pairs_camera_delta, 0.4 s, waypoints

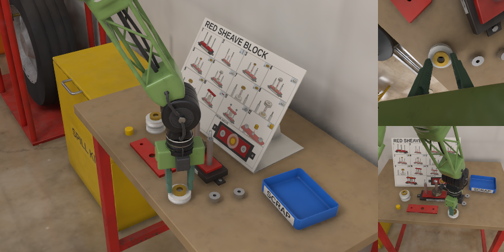R -23 156 1237, -1 82 57, 98 -11 18, 41. Base. Camera 857, 1 -82 -57

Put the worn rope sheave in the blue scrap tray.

position x=+6 y=-76 z=-29 rotation rx=+0.0 ry=+0.1 rz=-0.1 grip=+14 | base forward=+0 left=+0 turn_left=+0.0
